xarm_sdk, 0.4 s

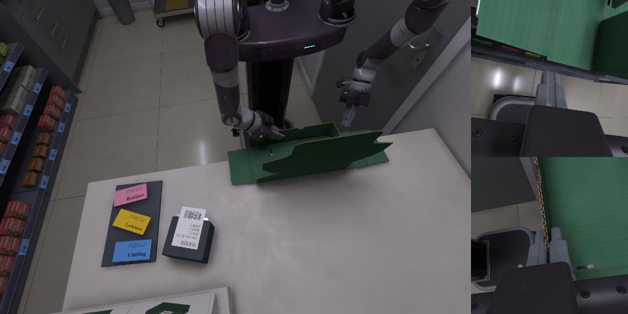R 386 -78 908, 1 71 -70, 100 0 1, 7. L 355 191 871, 55 -31 -78, 0 -93 36, 0. Base. Camera 852 -238 1605, -50 -1 -87, 13 99 -9
right.set_servo_cartesian([385.6, -78.3, 908.0, 178.9, -45.5, 90.6])
right.set_gripper_position(64)
left.set_servo_cartesian([355.3, 190.6, 871.4, 154.9, -30.7, 13.3])
left.set_gripper_position(0)
base.move(0.0, 0.0, 0.0)

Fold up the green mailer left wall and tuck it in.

right.set_servo_cartesian([385.4, -77.5, 906.0, 179.6, -45.9, 90.1])
right.set_gripper_position(0)
left.set_servo_cartesian([394.1, 182.0, 819.4, 156.0, -42.6, 16.7])
left.set_gripper_position(4)
base.move(-0.2, 0.0, 0.0)
